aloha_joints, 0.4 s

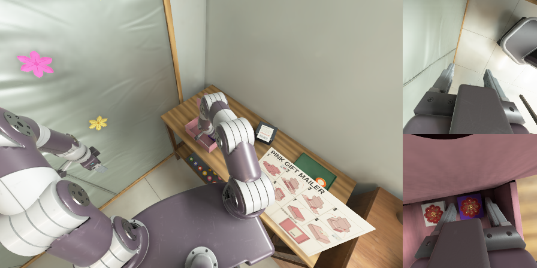R joints 3 62 28 73 -75 23 136, 511 -294 781, 16 -39 -91, -93 -38 0, 70. L joints 21 28 18 107 1 19 -82, 431 332 971, 12 4 -99, -86 -50 -13, 70. Torso joints 769. Base. Head -20 56. Camera 11 -24 1632, 52 -19 -83, -34 -94 0
[0.373, 0.483, 0.312, 1.874, 0.016, 0.337, -1.431, 0.75, 0.044, 1.083, 0.482, 1.270, -1.301, 0.410, 2.377, 0.74, 0.769, 0.000, 0.000, 0.000, -0.349, 0.978]

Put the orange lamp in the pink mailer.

[0.374, 0.481, 0.313, 1.877, 0.017, 0.335, -1.433, 0.75, 0.036, 0.903, 0.480, 1.427, -1.228, 0.414, 2.309, 0.74, 0.769, 0.000, 0.000, 0.000, -0.347, 0.978]
